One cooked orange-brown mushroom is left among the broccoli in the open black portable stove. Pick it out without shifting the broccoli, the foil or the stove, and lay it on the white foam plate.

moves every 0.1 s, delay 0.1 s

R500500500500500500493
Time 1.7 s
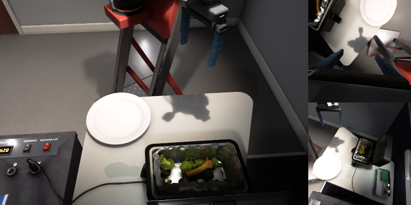C550 R536618400500600500445500584128e483502480

R500501496
R500503488500500500478
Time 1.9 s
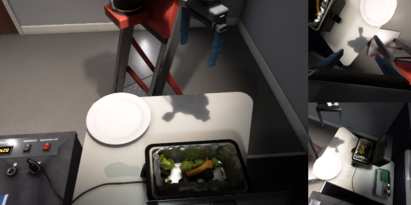C550 R536618400500600500445500584128e483502480

R500505477500501500500
R500508466500502500460
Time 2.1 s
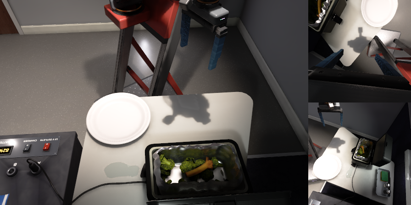C550 R536619396500600500445500584126e484502478

R499510458500502500500
R499511453500502500476
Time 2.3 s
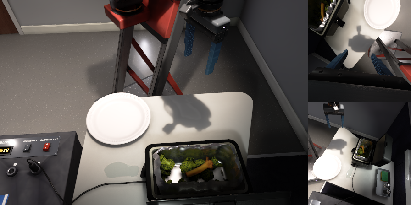C550 R536621388500600500447500585088e487504473

R499511450499503500500
R500512449499503500482
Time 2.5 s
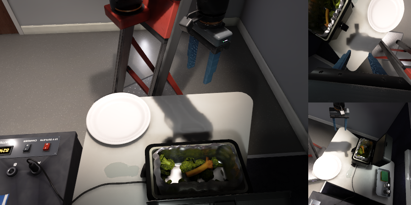C550 R535624377500600501448500586069e490507464

R500512450499503500500
R499512450499503500482
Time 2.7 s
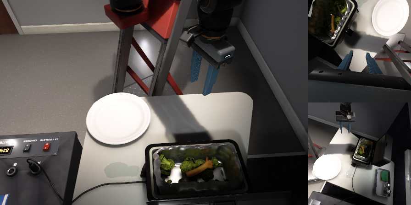C550 R535625369500600500450500586051e492512456

R500511451499503500500
R500512451499503500495
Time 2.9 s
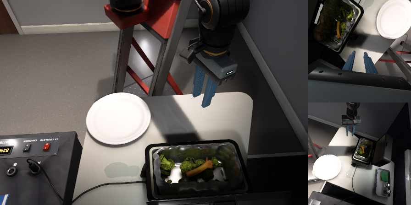C550 R535629355500600500452500588033e495517447

R500512450499502500500
R499512450500502500500
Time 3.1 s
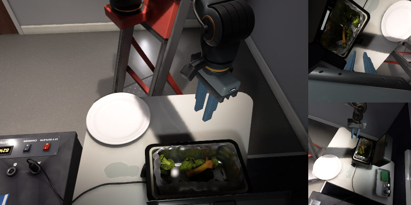C550 R535631345500600500454500589028e497523439

R499511453499502500500
R499510457499502500500
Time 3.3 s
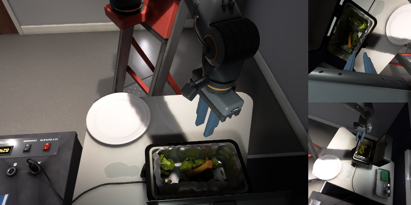C550 R535633336500600501455499589028e498531430

R500507466
R501506477499501500500
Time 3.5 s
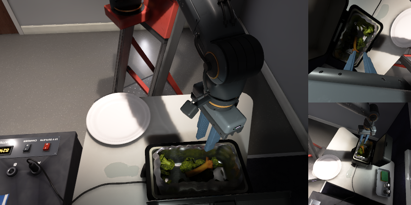C550 R534636325500600501457499590028e499539423

R500502488
R499501495
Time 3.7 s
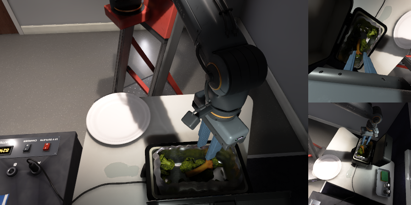C550 R535637321500600500457499590028e500545419

hold
hold
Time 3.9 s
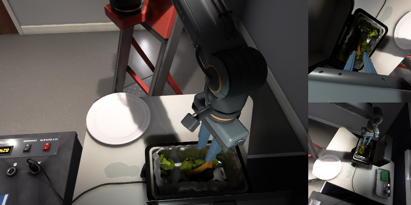C550 R534637320500600500457500590028e500546418

hold
hold
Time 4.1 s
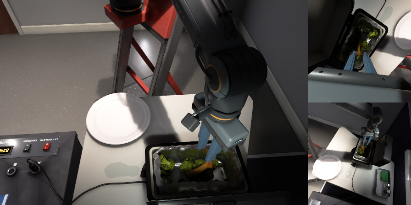C550 R534637320500600500457500590028e500546418

hold
R501507500500498500500
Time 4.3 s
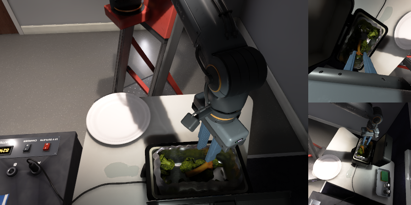C550 R534637320500600500457500590028e500545418

R502516499500496500500
R502526498500494500500
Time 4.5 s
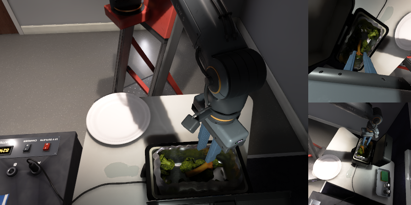C550 R535639320500600500455500590028e500546418

R502531498500492499500
R501532499500494500500
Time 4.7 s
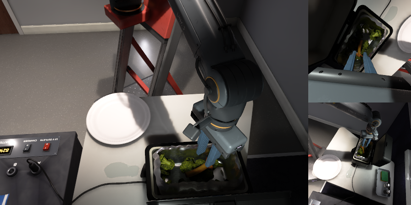C550 R535645320500600500451500587028e501548417

R500529500500498500500
R500523501
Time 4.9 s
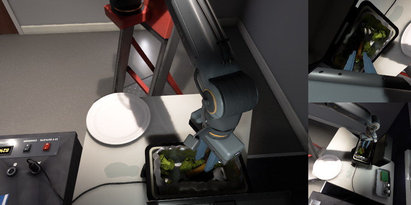C550 R535652319500600500448500585028e501550415

R500515500
R500510500
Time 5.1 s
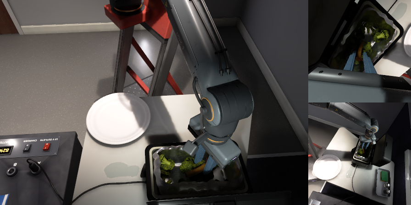C550 R535657320500600500448500585028e501552414

R500510500
hold
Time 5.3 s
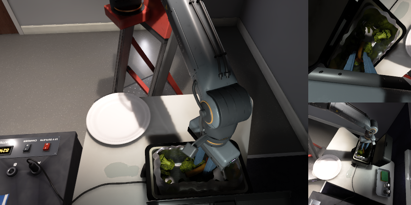C550 R535659319500600500448500585028e502553414

hold
hold
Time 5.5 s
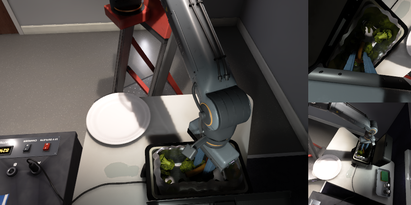C550 R535660319500600500448500585028e502554413

R500500500
hold
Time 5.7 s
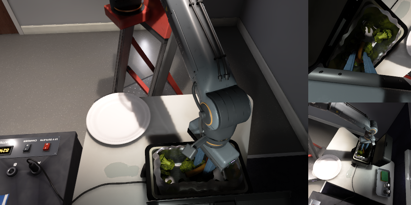C550 R535660319500600500448500585028e502554413

R500501500
R500503501
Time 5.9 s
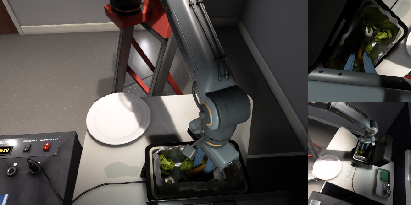C550 R535660319500600500448500585028e502554413

R499503501
R499503500
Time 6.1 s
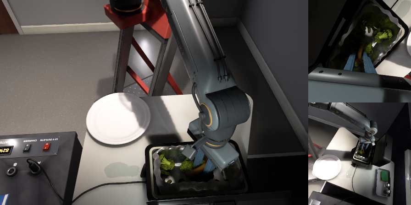C550 R535661320500600500448500585028e502554413

R500503500
R500503500
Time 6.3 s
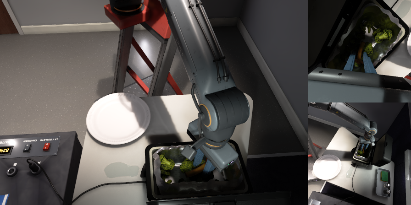C550 R535661320500600500448500585028e502554413

R500500500
hold
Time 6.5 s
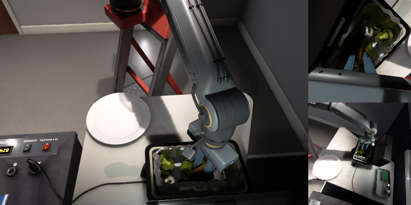C550 R535662319500600500448500585028e502554413

hold
hold
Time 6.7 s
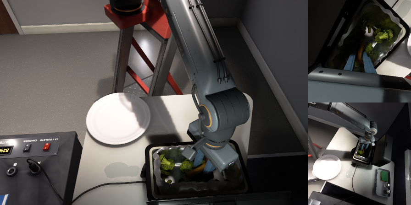C550 R535662319500600500448500585028e502554413

hold
hold
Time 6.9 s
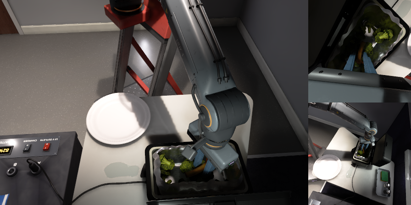C550 R535662319500600500448500585028e502554413

R500499501500500500497
hold
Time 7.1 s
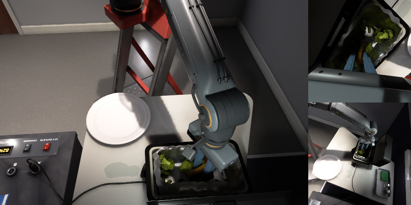C550 R535661319500600500448500585028e502554413

R500500500
hold
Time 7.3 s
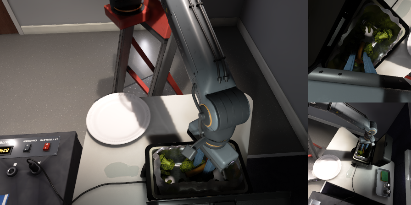C550 R535661320500600500448500585028e502554413

R500500500500500500496
hold
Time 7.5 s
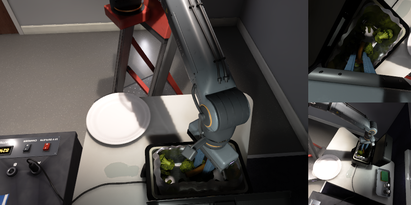C550 R535661320500600500448500585024e502554413

R500500500500500500497
hold
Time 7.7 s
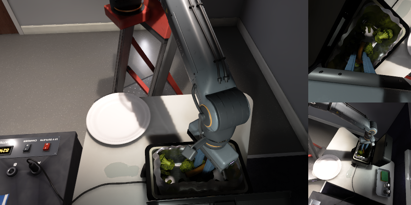C550 R535661320500600500448500585021e502554413

R499500500500500500497
hold
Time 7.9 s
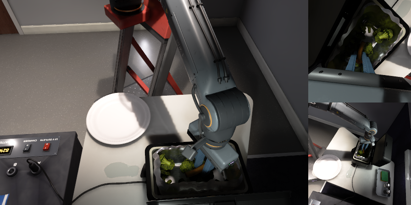C550 R535662320500600500448500585018e502554413

R500499500500500500497
hold
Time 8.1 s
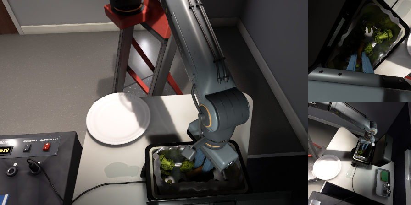C550 R535661319500600500448500585017e502554413

hold
hold
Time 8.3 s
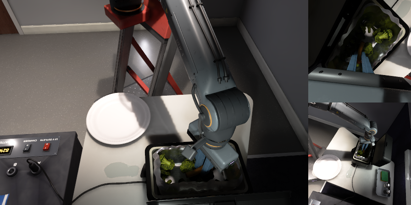C550 R535661319500600500448500585017e502554413

hold
hold
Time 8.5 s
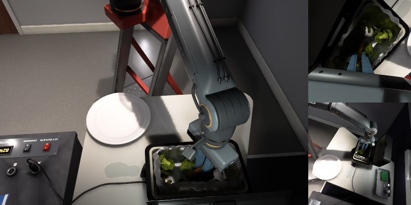C550 R535661319500600500448500585016e502554413

R500495500
R500489500
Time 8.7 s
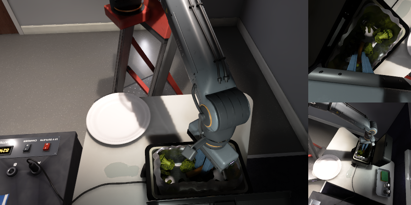C550 R535661320500600500448500585016e502554413

R500483499
R501479498
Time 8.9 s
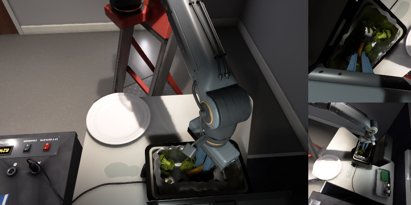C550 R535658319500600500448500585016e502553413

R503470496
R504461494
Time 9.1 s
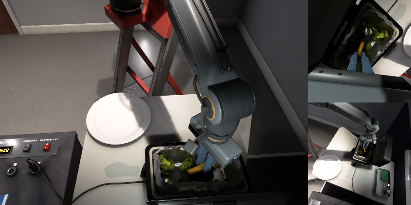C550 R535655319500600500448500585016e501552414

R502455496
R498453501
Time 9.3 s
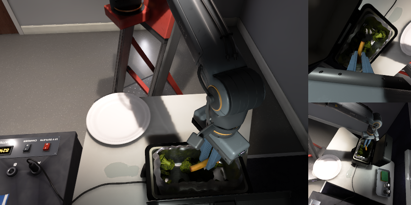C550 R536646318500600500448500585016e501551415

R488458511
R477469521
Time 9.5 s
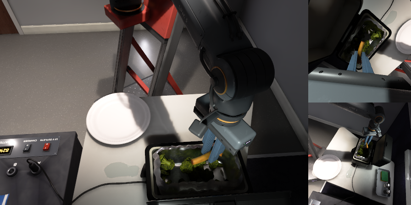C550 R536634318500600500448500585016e501549416

R469482529
R465495532
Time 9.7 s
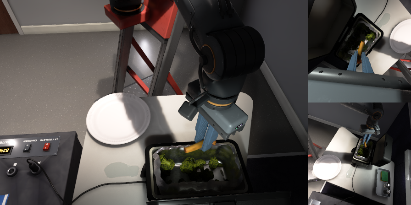C550 R531629322500600500448500585016e498541421

R464502534501500499500
R463505534
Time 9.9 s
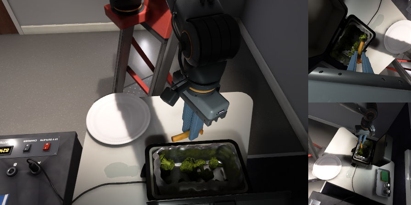C550 R522628331500600500448500585016e493532427

R464509533501500499500
R465513532501500499500
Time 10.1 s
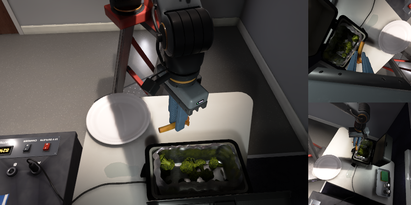C550 R514629338502600500448501585016e489525433

R466517532502500498500
R468520532502500498500
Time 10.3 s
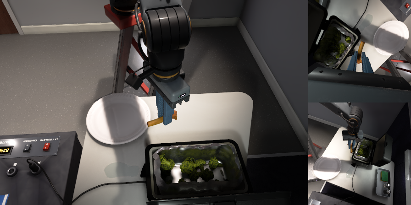C550 R506632345503600501448501585016e485520439

R467522531502500498500
R468521530502500498500
